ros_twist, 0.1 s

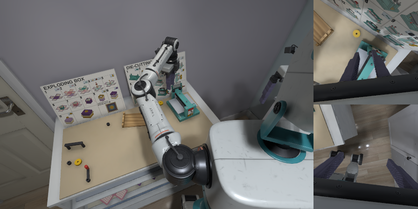R 380 -221 256, 0 0 -100, 2 -100 0, 128. L 606 251 163, 1 0 -100, 89 -46 0, 37. Base. Camera -136 272 784, 68 6 -73, 3 -100 -6

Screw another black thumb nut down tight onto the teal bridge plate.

right_twist: {linear: {x: 0.000, y: 0.000, z: 0.000}, angular: {x: 0.00, y: 0.00, z: 0.00}}
right_gripper: {position: 0.128}
left_twist: {linear: {x: -0.089, y: 0.185, z: -0.013}, angular: {x: -0.04, y: 0.00, z: 0.71}}
left_gripper: {position: 0.037}
cmd_vel: {linear: {x: 0.000, y: 0.000}, angular: {z: 0.00}}
